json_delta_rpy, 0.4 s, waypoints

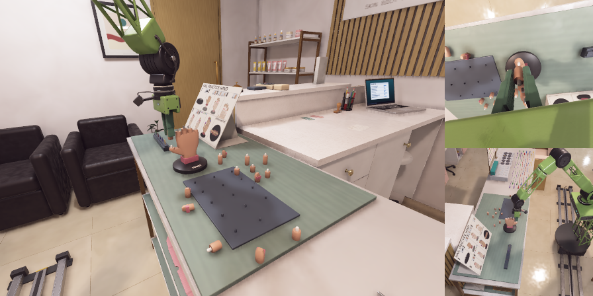R 825 269 148, 0 0 -100, 10 100 0, 17. Base. Camera 525 -340 362, 61 70 -37, 74 -67 -3

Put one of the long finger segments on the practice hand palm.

{"arm": {"position": {"x": 0.0, "y": 0.0, "z": -10.0}, "rotation": {"roll": -0.4, "pitch": 0.2, "yaw": 0.3}, "grip": 0.00}, "base": {"forward": -0.1, "left": -0.2, "turn_left": 0.0}}
